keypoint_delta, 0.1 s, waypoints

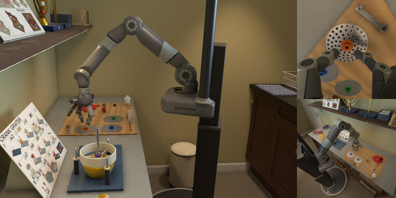R -363 601 1565, 0 100 -1, -74 1 67, 35, tips 0 -30 175, 30 124 157, 0 28 178, -30 124 157. Base. Camera 672, 1 28 96, 100 -3 0

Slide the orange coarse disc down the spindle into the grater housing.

R499510500496501504503500499t500500500i500499501m500500500r500500500
